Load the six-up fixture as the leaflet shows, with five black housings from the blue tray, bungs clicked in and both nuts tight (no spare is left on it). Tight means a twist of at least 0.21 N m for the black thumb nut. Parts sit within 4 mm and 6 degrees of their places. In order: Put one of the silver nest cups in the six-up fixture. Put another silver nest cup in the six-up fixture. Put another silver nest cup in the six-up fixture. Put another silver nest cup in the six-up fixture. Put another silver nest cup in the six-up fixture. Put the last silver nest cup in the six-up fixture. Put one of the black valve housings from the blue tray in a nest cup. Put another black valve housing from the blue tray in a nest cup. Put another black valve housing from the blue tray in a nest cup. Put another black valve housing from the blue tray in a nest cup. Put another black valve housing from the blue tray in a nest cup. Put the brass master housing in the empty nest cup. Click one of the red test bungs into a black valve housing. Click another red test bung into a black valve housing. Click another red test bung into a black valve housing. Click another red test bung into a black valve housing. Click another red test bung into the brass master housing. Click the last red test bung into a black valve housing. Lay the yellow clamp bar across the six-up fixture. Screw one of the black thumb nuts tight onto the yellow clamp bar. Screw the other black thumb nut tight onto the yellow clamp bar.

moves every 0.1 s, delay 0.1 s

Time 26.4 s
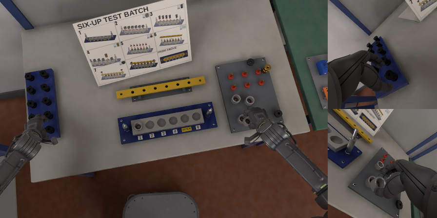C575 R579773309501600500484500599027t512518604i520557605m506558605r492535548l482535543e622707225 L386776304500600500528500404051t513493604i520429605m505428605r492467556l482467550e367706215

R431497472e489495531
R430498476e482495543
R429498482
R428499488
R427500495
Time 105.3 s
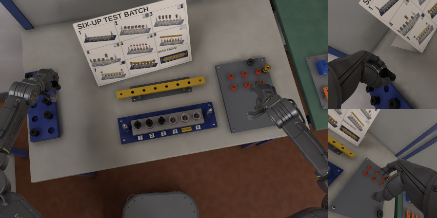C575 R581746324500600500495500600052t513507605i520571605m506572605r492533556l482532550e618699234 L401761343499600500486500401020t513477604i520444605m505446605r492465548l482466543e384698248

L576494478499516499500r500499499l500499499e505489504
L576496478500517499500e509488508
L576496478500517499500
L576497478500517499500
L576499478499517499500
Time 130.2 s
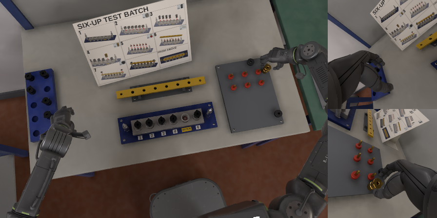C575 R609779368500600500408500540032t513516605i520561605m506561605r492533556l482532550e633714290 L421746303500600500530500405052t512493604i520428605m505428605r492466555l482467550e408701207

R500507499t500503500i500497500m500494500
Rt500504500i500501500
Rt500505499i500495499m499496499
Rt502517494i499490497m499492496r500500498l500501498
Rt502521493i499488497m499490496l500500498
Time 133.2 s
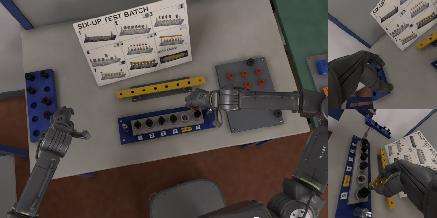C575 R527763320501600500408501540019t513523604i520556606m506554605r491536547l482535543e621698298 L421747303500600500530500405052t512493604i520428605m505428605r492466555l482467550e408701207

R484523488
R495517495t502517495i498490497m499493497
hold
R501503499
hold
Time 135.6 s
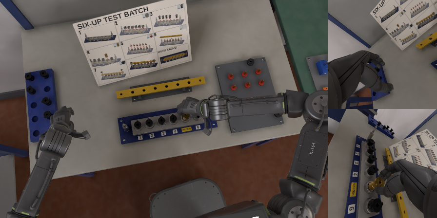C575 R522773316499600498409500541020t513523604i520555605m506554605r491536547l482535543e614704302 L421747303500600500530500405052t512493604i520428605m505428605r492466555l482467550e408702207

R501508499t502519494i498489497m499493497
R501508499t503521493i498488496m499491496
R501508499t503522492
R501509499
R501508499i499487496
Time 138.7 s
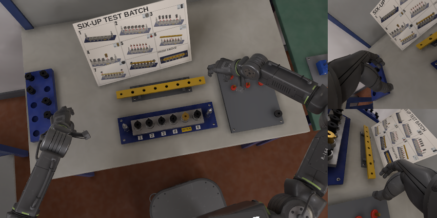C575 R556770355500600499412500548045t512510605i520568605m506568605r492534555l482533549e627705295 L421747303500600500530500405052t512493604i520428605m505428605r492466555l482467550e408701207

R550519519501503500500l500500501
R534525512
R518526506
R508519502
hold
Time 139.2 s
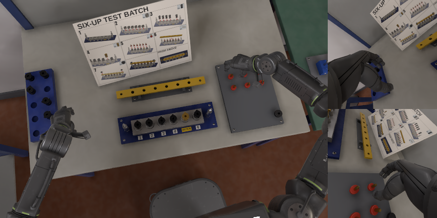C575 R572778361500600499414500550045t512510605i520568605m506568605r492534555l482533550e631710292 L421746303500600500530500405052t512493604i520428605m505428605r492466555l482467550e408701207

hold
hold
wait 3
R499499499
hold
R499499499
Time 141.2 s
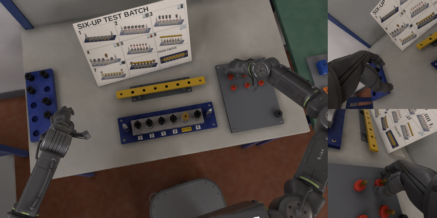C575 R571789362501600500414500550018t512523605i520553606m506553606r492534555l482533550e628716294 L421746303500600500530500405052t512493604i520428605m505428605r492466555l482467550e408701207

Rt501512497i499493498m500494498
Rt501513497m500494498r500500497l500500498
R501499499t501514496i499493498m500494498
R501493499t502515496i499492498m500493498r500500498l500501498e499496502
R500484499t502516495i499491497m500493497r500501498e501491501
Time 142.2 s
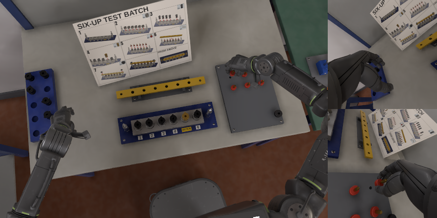C575 R570776361501600501414500551015t512524604i520552606m505552605r492535549l482534545e631710293 L421747303500600500530500405052t512493604i520428605m505428605r492466555l482467550e408701207

R450466471t502515495m500493497r500501498l500500499
R441478465t501513496i499492497e483481511
R436486463t501512497i499493498m500494498e479482513
R434491461t501511497i499494498m500495498e471484517
R434494461e467486518
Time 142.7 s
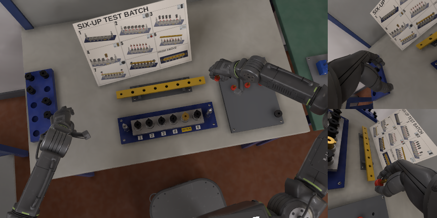C575 R547765348501600501414501551015t512524604i520552606m505552605r492536547l481535543e626701296 L421746303500600500530500405052t512493604i520428605m505428605r492466555l482467550e408701207

R434497460t501511497e462489519
R433498461e458491519
R433499461e452494519
R433499461e451495517
R434500461e448498515
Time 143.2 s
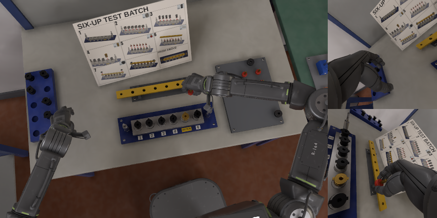C575 R523764335501600500414501551016t512524604i520552606m505552605r492536547l481535543e613697302 L421747303500600500530500405052t512493604i520428605m505428605r492466555l482467550e408701207

R434501460e444501513
R434502461e442503510
R434503461e438505507
R434504461e435507503
R436505462e435508499
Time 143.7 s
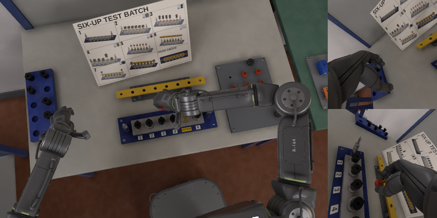C575 R497765320501600500414501550016t512524604i520552606m505552605r492536547l481535543e591697307 L421747303500600500530500405052t512493604i520428605m505428605r492466555l482467550e408702207

R441506465
R449508469
R465512478
R479515486
R491512493
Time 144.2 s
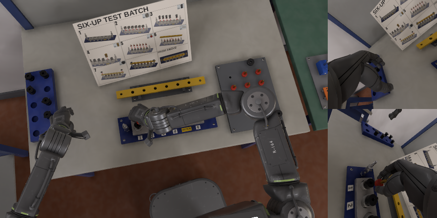C575 R475769308501600500414501551016t512524604i520552606m505552605r492536547l481535543e567702305 L420747303500600500530500405052t512493604i520428605m505428605r492466555l482467550e408701207

hold
hold
R501500499500500501500
hold
R501499500
hold
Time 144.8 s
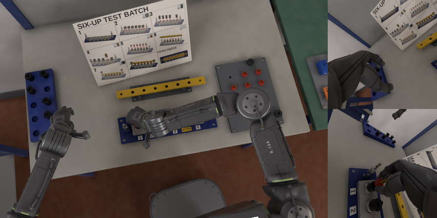C575 R474771307500600500414500550016t512524604i520552606m505552605r492536547l481535543e566703305 L421747303500600500530500405052t512493604i520428605m505428605r492466555l482467550e408701207

R501501501
R502502501
R502504500
R502505500
R501506499
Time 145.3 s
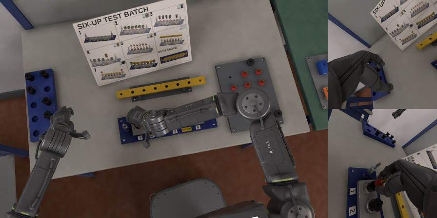C575 R474772308500600500414500550016t512524604i520552606m505552605r492536547l481535543e566704305 L421747303500600500530500405052t512493604i520428605m505428605r492466555l482467550e408701207

R501507499
R501507499
R502507499
R502506500t501513496i499493498m500494498
Rt501515496
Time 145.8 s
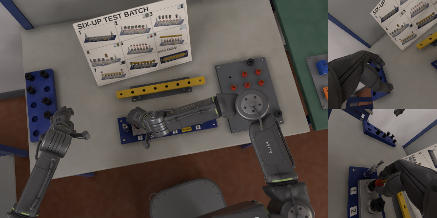C575 R474774308500600500414500550015t512524604i520551605m505552605r492536547l481535543e566706305 L421746303500600500530500405052t512493604i520428605m505428605r492466555l482467550e408701207

R501505500t502517495i499492497m500493497
Rt502518495i498491497
hold
hold
R502505500
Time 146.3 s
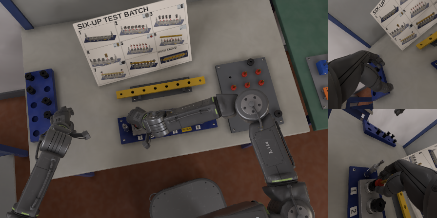C575 R474775308500600500414500550015t512524604i520551605m506551605r492536547l481535543e566706305 L421747303500600500530500405052t512493604i520428605m505428605r492466555l482467550e408701208

R502507500
R502509500
R502511500t502517495i499492498
hold
Rt502515495i499493497m499494498
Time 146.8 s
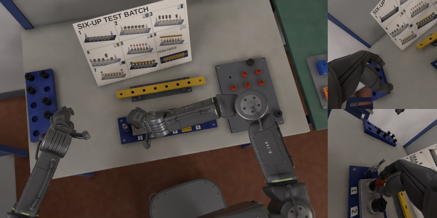C575 R474776308500600500414500550015t512524604i520551605m506551604r492536547l481535543e566707305 L421746303500600500530500405052t512493604i520428605m505428605r492466555l482467550e408701208

hold
Ri499493498m499495499
Rt503521493i499491497m500493498
R502507500t504528489i498488496m500490497
R502506500t503522493i498491497m500492498
R501504500t501507498i499497499m500497499e498498500
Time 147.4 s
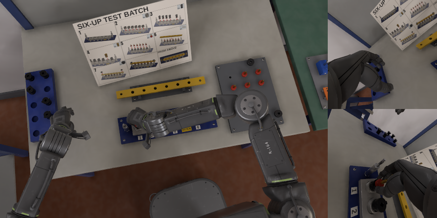C575 R474776308500600500414500550014t512524604i520550605m505551604r492536547l481535543e566707305 L421746303500600500530500405052t512493604i520428605m505428605r492466555l482467550e408701208

R501501500500500500500t500499500i500501500m499500500
R501500500t500498500i500502500m500502500
R501498500t500498500i500502500m500503500
R502491499t500498500i500503500m500504500
R502482499t500495500i500507500m500508501r500499501l500500501
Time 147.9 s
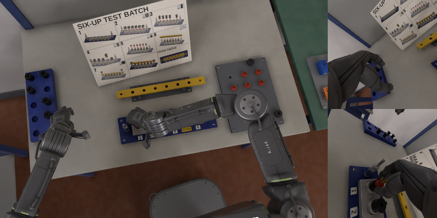C575 R474776308500600500414500550019t512521604i520552605m505552604r492536547l481535543e565706305 L420747303500600500530500405052t512493604i520428605m505428605r492466555l482467550e408701208

R503470499t500490500i500514500m500513501r500500503l500499503
R508462501t501490500i500513500m500512501r500498505
R525465509t501494500i500509500r500499503l501498503e527478504
R544474517i500504500m500504500r500498503l501499503e543479505
R560484524r500499503
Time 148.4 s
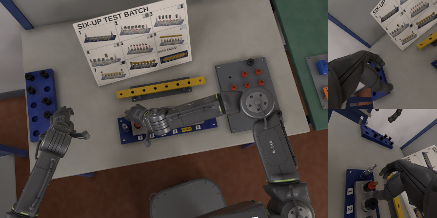C575 R477764310500600501414499550044t512510604i520567605m505567605r492534552l482533547e573698306 L420747303500600500530500405052t512493604i520428605m505428605r492466555l482467550e408701207

R568490527
R570494527l500500502
R571495528r500500501e566495494
R571497527r500500501e564497490
R571498528e562497486
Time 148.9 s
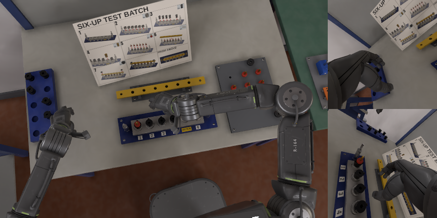C575 R500761319499600501414499550045t513510604i520568605m505568605r492533554l482533550e594696306 L421746303500600500530500405052t512493604i520428605m505428605r492466555l482467550e408702207

R571499528e562499482
R572500528e558501479
R572501528e554504477
R571501528e550505475
R571502528
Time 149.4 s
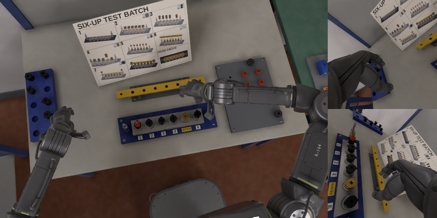C575 R528760330499600501414499550045t513510604i520568605m505568605r492533555l482533550e618696299 L421747303500600500530500405052t512493604i520428605m505428605r492466555l482467550e408701207

R570503528
R570504528
R570508527
R568514526
R564522525e518515485
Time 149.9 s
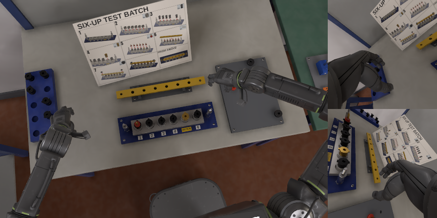C575 R555762342499600500414499550045t513510604i520568605m505568605r492533555l482533550e635700289 L421746303500600500530500405052t512493604i520428605m505428605r492466555l482467550e408702207

R549532519e509512492
R533540513
R518541506
R508535502
R503523500
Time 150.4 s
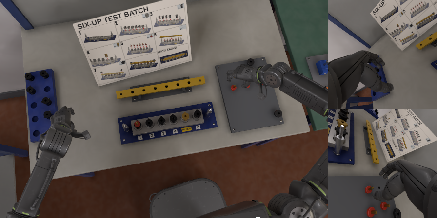C575 R573776349499600500414500550045t513510604i520568605m505568605r492533555l482533550e639707285 L421747303500600500530500405052t512493604i520428605m505428605r492466555l482467550e408701207

hold
R501504499500500500500
hold
hold
hold
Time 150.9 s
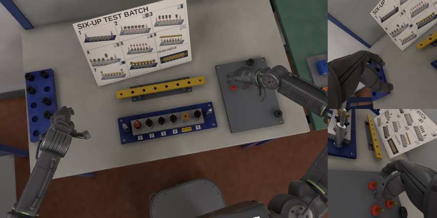C575 R574780349500600500414500550045t513510604i520568605m505568605r492533555l482533550e639708286 L421746303500600500530500405052t512493604i520428605m505428605r492466555l482467550e408701207

R499509499t500503500i500497500m500498500
R498518499t500509500i500491500m500492500
R499523498t500512500i500488500m500488500
R500523499t500511500i500488500m500488500
R500518499t500510500i500495500m500493500
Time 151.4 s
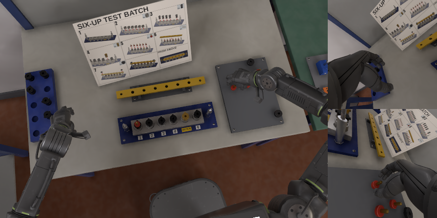C575 R574785349500600500414500550027t513519604i520558605m505559605r492533555l482533550e637710287 L421747303500600500530500405052t512493604i520428605m505428605r492466555l482467550e408701207

R500513499t500502500i500495500m500495500
Rt500502500m500497500
Rt501507498i499495499m500496499l500500499
Rt502519493i498491497m500492496r500500498l500500498
R501501499500500499500t503528488i498487495m499488494l501500498
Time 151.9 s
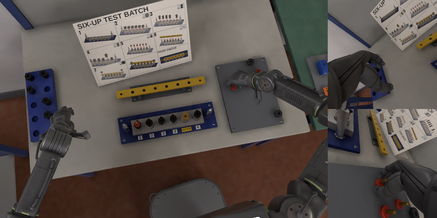C575 R574789349500600500414500550016t513524604i520553605m505553605r492533555l482533549e636712288 L421746303500600500530500405052t512493604i520428605m505428605r492466555l482467550e408701207

Rr500500497l501500498
R501499499t503526489i498486495m499487494l501501498
R500493498r500500498
R500484499r500500498l500500498
R500471499t502524490m501488495r500500498l500500498
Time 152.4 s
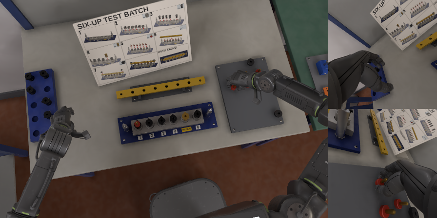C575 R574788349500600500414500550014t513526604i520553605m503552604r492533551l483534546e637711288 L421747303500600500530500405052t512493604i520428605m505428605r492466555l482467550e408701207

R499460498t502522491i498487495m501489495r500500498e507484495
R491450495t502521492i498488496m501490496r500500498l500500498e505480495
R481446490t502520493i498489496r500501498l500501498e503479497
R465453483t501519493m500490496e496480503
R451464476t501518493m500491496e489481509
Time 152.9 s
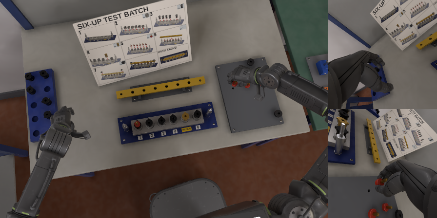C575 R570772348500600500414500550014t513526604i520553605m505553605r492534549l482534544e639705286 L421746303500600500530500405052t512493604i520428605m505428605r492466555l482467550e408701207

R440477472t501518494i499490497r499501499l500501499e479482517
R435485469
R433492468
R432494467
R432497466t502518494i498491497r500501499
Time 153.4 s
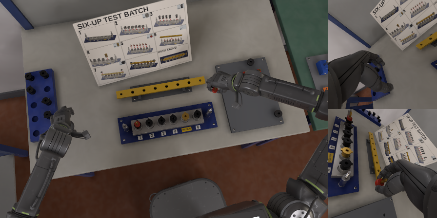C575 R547764337501600500414501550014t512525604i521552605m505553605r491535547l482535543e631699292 L421747303500600500530500405052t512493604i520428605m505428605r492466555l482467550e408701207

R432498466t502517494i498492497m500492497e452493526
R432500467e447495525
R431500467t502516495r500501500e444496523
R431501467e439501521
R432502467t502517494i498491497e438503517
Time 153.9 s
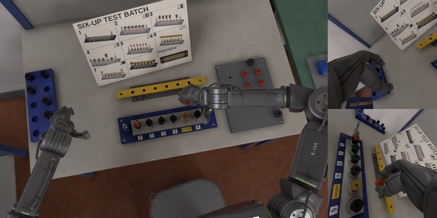C575 R520764325501600500414501550015t512525604i520552605m505553605r492536547l482535542e613696302 L421747303500600500530500405052t512493604i520428605m505428605r492466555l482467550e408701207

R433503467e436506513
R434505468e435508509
R440506471t503519494m499491496
R448509474t503519493i499490497m499490496
R464513481
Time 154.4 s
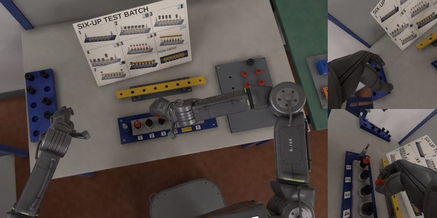C575 R494766313501600500414501550015t512525604i520552605m505553605r492536547l482535542e588698307 L420747303500600500530500405052t512493604i520428605m505428605r492466555l482467550e408702207

R479515488
R491512494m500491496
R497507498t502517494
Rt502516495m500492497
Ri498491497
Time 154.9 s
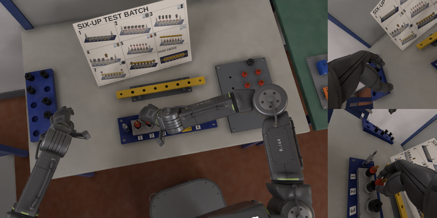C575 R486771310501600500414501550014t513526604i521552605m504552605r492536547l482535542e577703307 L421747303500600500530500405052t512493604i520428605m505428605r492466555l482467550e408701207

Rt501515495
Rm501493497
Rt501514495i498492497
hold
R502499499
R503499500t502518494i498491497m499492496
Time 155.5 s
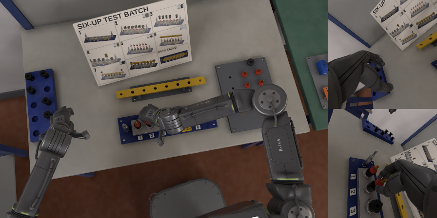C575 R486771310501600500414501550015t513525604i520552605m506553605r492536547l482535542e577703307 L421747303500600500530500405052t512493604i520428605m505428605r492466555l482467550e408701207

Rt502521493i498490497m499490496
Rt503522492i498489496
Rm500490496
Rt502521492
Rt502519493
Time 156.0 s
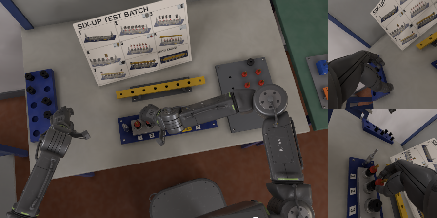C575 R486771310501600500414501550014t513525604i520552605m505552605r492536547l482535542e578703307 L421747303500600500530500405052t512493604i520428605m505428605r492466555l482467550e408701207

Ri499490497m499491496
R501500499500500501500t502517494i499491497m499492496
R500502499501500502500
R500504499t501516495
R500506499
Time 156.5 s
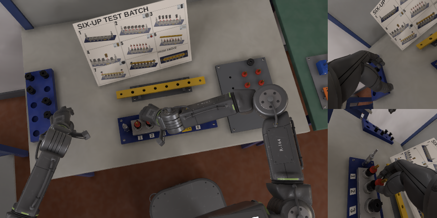C575 R486771310500600500414500550014t513525604i520552605m505552605r492536547l482535542e578703307 L421747303500600500530500405052t512493604i520428605m505428605r492466555l482467550e408701207

R501507499m500492497
R501507499
R501507499
R501507499
R502507499
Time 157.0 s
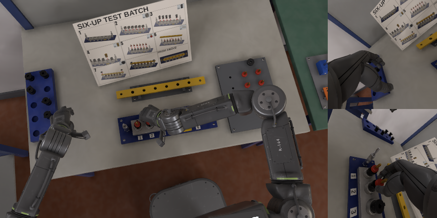C575 R486774310499600501414499550015t513525604i520552605m505552605r492536547l482535542e578705307 L421747303500600500530500405052t512493604i520428605m505428605r492466555l482467550e408701207

Rt502518494
hold
Rt503519493i498490496m500491496
Rt503520493
hold
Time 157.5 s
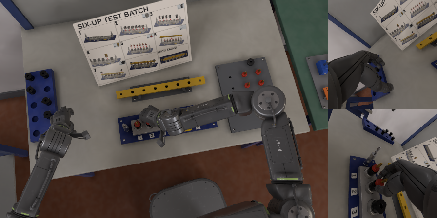C575 R486775310499600501414498550014t512525604i520552605m505552604r492536547l482535542e578706307 L421747303500600500530500405052t512493604i520428605m505428605r492466555l482467550e408701207

Rt503522492i498489496m500491496
R501504500t503523491i498488496m500490496
R501506500
R501508500e497502500
R502510499t502522492
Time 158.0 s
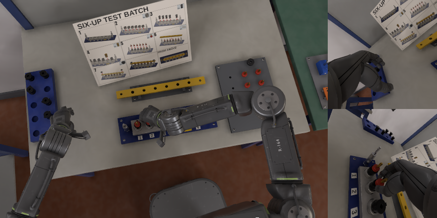C575 R486775310499600501414498550014t513525604i520552605m505552604r492536547l482535542e578706307 L421746303500600500530500405052t512493604i520428605m505428605r492466555l482467550e408701207

R502510500
Rt502520493i498489496m500491497
R501507499t502517494i498491497m500493498
hold
Rt502518494
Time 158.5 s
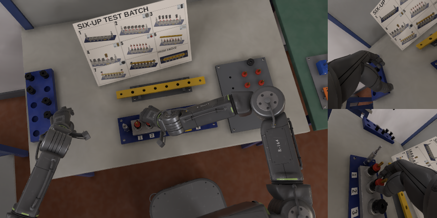C575 R486776310498600501414498550014t512525604i520551605m505552604r492536547l482535542e577706307 L421746303500600500530500405052t512493604i520428605m505428605r492466555l482467550e408701208

Rt503520493i498490497
Rt503523491i498490496m500490496
R502505499t501512496i499495498m500495498
R501502499500500500500t500499500i501500500m500499500
R501500499i500501500m500501500
R501499499t500498500i500502500m500502500
R502495499t500499500i499503500m500503500
R502487499t500498500i500503500m500503501
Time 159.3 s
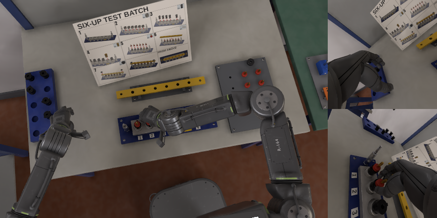C575 R485776310499600501414498550018t512522604i520553605m505553603r492536547l482535542e577706307 L420747303500600500530500405052t512493604i520428605m505428605r492466555l482467550e408701207

R503475500t500492500i500509500m500510501r500498502l500499503
R506463502t500489500i500513500m500513501r500498503
R518462508i500511501r500498506l501498505e520473499
R537470518m501506501l500499502e540478499
R554480527i500503500e554483497
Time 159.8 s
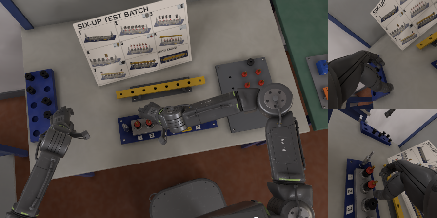C575 R490764312498600501414498550043t512512604i520567605m505567605r492534552l482533547e583699307 L420747303500600500530500405052t512493604i520428605m505428605r492466555l482467550e408702207

R565488533t501499501i500501500r500500502l500500501e562489494
R569493536r500500502e564492490
R570495536e562495486
R570497536r500500502l500500501e559497483
R570497536r500500501l500500501
